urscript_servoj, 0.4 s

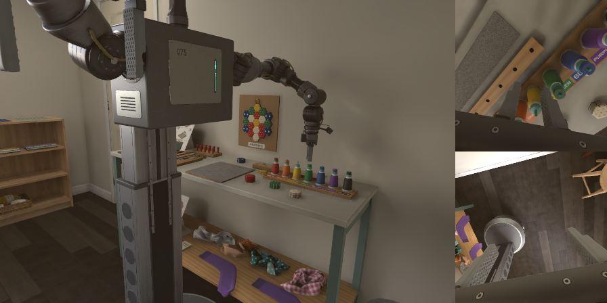R joints -18 134 22 108 -72 38 130, 426 -467 1250, 0 0 -100, 0 -100 0, 110. L joints 53 100 -84 106 -59 -3 124, 244 638 918, 0 0 -100, 46 -89 0, 31. Torso joints 819. Base. Camera 721 -604 1226, -60 77 -22, 79 62 2
servoj([-0.3171, 2.3463, 0.3868, 1.8875, -1.2614, 0.6716, 2.2769]) # right
rq_move(0) # right
servoj([0.9179, 1.7383, -1.4678, 1.8582, -1.0240, -0.0525, 2.1650]) # left
rq_move(182) # left
set_torso([0.819])
set_base([0.000, 0.000, 0.0000])

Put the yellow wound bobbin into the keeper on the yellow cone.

servoj([-0.3190, 2.3455, 0.3868, 1.8877, -1.2602, 0.6696, 2.2775]) # right
servoj([0.9249, 1.9060, -1.7559, 1.8413, -0.7510, 0.0053, 2.1518]) # left
set_base([0.000, 0.000, -0.0002])
